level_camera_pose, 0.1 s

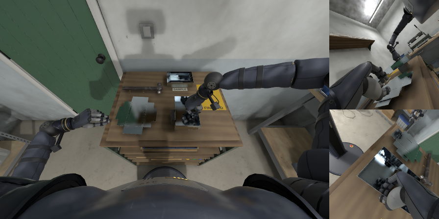R 172 519 325, 37 93 0, -93 37 0, 0, tips 15 36 123, 23 50 123, 6 51 123, -10 43 56, -22 41 51. L -298 500 263, 72 64 28, -61 77 -19, 16, tips 15 -31 124, 23 -63 126, 6 -62 125, -10 -40 66, -21 -39 60. Base. Head 0 56. Camera 614, 0 83 56, 100 0 0
R543630331537593500407537500000t500500500i500500500m500500500r500500500l500500500 L425625316572564528439577481016t500500500i500500500m500500500r500500500l500500500 B500500500 E500500

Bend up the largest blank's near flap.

R545632331543590500410543500000t505535483i497487495m499481489 L425631316574554540452584475016
